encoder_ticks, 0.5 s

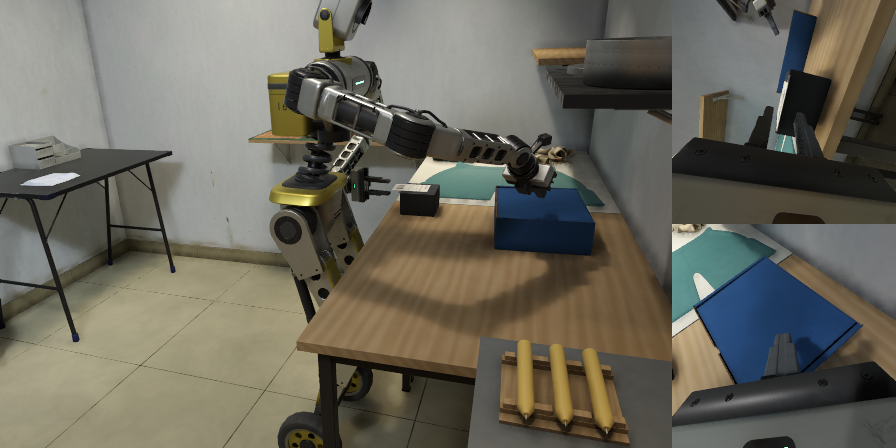R joints 74 25 -93 72 -80 29 -27, 589 11 909, 35 68 -64, 89 -46 0, 0. L joints -6 59 -108 105 -107 -105 39, 122 245 831, 99 -17 1, 1 0 -100, 30. Torso joints 436. Base. Camera 526 -1364 1307, -32 88 -34, 94 33 -4
2892,2329,993,2869,1140,2382,1736,0,1979,2718,818,3244,835,859,2497,30,436,0,0,2048

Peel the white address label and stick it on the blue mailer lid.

2892,2329,993,2870,1139,2382,1737,0,2000,2728,830,3267,851,888,2493,24,436,0,0,2048
